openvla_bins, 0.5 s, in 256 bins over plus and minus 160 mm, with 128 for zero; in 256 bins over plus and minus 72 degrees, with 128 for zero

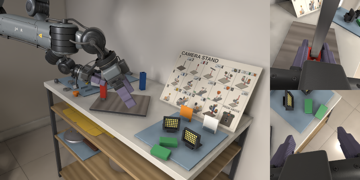R -17 19 690, 50 78 37, 7 39 -92, 94. L -159 -44 1088, 92 38 -1, -17 38 -91, 30. Base. Camera 511, 4 -92 -39

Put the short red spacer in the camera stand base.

128 128 128 128 128 128 255 128 138 133 128 128 128 113 128 128 128
